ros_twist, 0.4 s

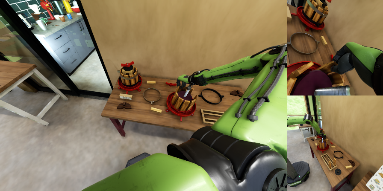R 481 -497 202, 9 -16 -98, 99 10 7, 5, tips 15 37 125, 23 57 126, 6 57 126, -10 43 56. Base. Head -23 53. Camera 119 -30 759, 56 -24 -80, -39 -92 0

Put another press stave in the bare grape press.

twist: {linear: {x: -0.001, y: 0.001, z: -0.023}, angular: {x: 0.00, y: 0.00, z: 0.00}}
gripper: {position: 0.000}
thumb: {thumb_x: 0.000, thumb_y: 0.000, thumb_z: 0.000}
index: {index_x: 0.000, index_y: 0.000, index_z: 0.000}
middle: {middle_x: 0.000, middle_y: 0.000, middle_z: 0.000}
ring: {ring_x: 0.000, ring_y: 0.000, ring_z: 0.000}
cmd_vel: {linear: {x: 0.000, y: 0.000}, angular: {z: 0.000}}
head: {pan: 0.00, tilt: 0.00}
